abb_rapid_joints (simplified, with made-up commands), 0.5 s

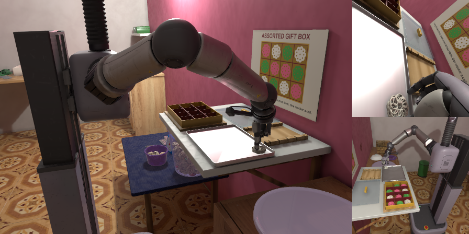R joints 134 54 22 101 -34 -29 -53, 502 -208 35, -1 0 -100, 60 80 0, 29, tips 13 10 105, 13 68 105, 5 36 62, -8 33 55. Torso joints 701. Base. Camera 102 -879 382, 20 93 -32, 97 -22 -4
MoveAbsJ [134.2,54.0,22.2,100.8,-34.1,-29.5,-52.7], v10, fine, tool0;
g_MoveTo 29.2;
Set_thumb [12.6,10.3,104.7];
Set_index [12.6,67.8,105.2];
Set_middle [5.4,36.4,62.2];
Set_ring [-7.9,33.4,55.1];
Set_torso [700.6];
Set_base [0.0,0.0,0.0];

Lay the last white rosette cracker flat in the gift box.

MoveAbsJ [130.1,54.4,24.1,99.3,-33.6,-28.9,-55.5], v40, fine, tool0;
g_MoveTo 23.5;
Set_thumb [12.6,14.8,104.7];
Set_index [12.6,63.3,105.2];
Set_middle [5.4,36.4,62.3];
Set_ring [-7.9,33.8,54.7];
